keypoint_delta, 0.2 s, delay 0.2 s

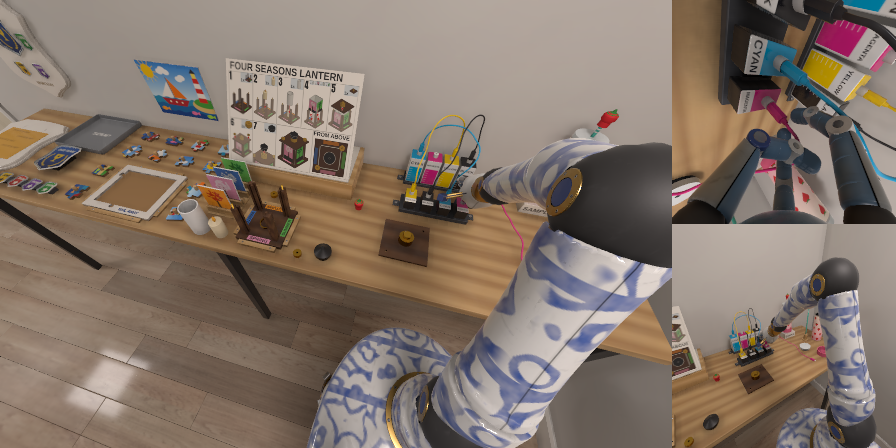R 393 534 525, 27 73 63, 34 -69 64, 27, tips 0 29 102, 15 9 146, -15 9 146. Base. Camera 629, 0 79 61, 100 0 0

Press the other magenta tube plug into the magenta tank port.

R491471478502500499498507494t500500500i501500500m500500500
